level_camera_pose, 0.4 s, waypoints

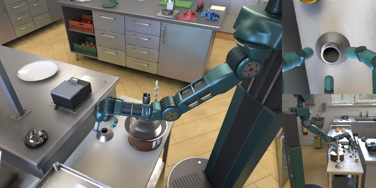R -183 806 737, -9 99 13, 52 16 -84, 64, tips 0 -40 152, 36 20 152, -35 20 152. Base. Camera 881, 1 62 78, 100 -2 0
R454702434491599513552516416064t500500500i500500500m500500500 B500500500

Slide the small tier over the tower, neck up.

R454708434491599513552516416054t500506500i495497500m505497500
